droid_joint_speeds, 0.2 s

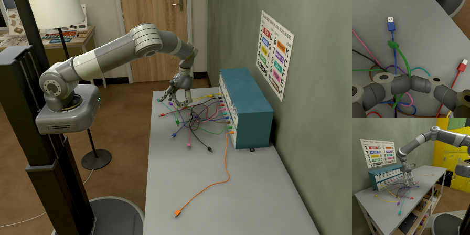R joints 9 65 58 91 153 -87 135, 530 249 127, -21 -15 -97, -69 72 4, 0, tips 0 -12 159, 30 105 172, 0 7 161, -30 95 176. Torso joints 890. Base. Camera 510 -1015 893, 0 83 -55, 100 -4 -5

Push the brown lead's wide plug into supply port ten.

[0.12, -0.07, -0.07, 0.22, 0.02, 0.33, 0.57, 1.00, 0.000, 0.000, 0.000, 0.000, 0.000, 0.000, 0.000, 0.000, 0.000, 0.000, 0.000, 0.000, 0.006, 0.000, 0.000, 0.00]
